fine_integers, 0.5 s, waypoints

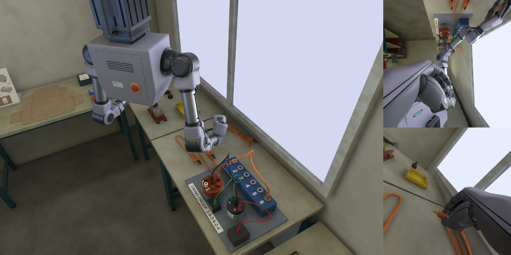R 392 -247 912, 43 11 -90, 83 35 43, 7, tips 15 41 124, 22 64 126, 5 63 125, -12 43 55, -28 40 51. L 260 68 1267, 7 -76 64, 67 51 53, 30, tips 15 -25 124, 22 -69 125, 5 -69 125, -11 -40 66, -27 -37 59. Base. Camera -844 -647 1983, 70 33 -64, 38 -92 -6
39212,-24664,91185,15619,23206,4805,739,1477,4133,12426,2200,6446,12569,500,6297,12507,-1182,4321,5526,-2777,4024,5052,25963,6806,126693,8032,3856,-6591,2972,1474,-2452,12395,2247,-6921,12507,500,-6926,12493,-1129,-3993,6591,-2701,-3745,5929,0,0,0

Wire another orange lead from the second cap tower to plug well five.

36240,-22531,95844,10554,24960,4620,0,1879,7209,10832,2101,4751,11962,500,4805,11813,-1160,4239,5579,-2735,3949,5106,24754,7182,121066,7967,5790,-7288,2972,1466,-2458,12395,2261,-6911,12501,500,-6893,12516,-1151,-3990,6601,-2730,-3738,5938,-22,-16,-3
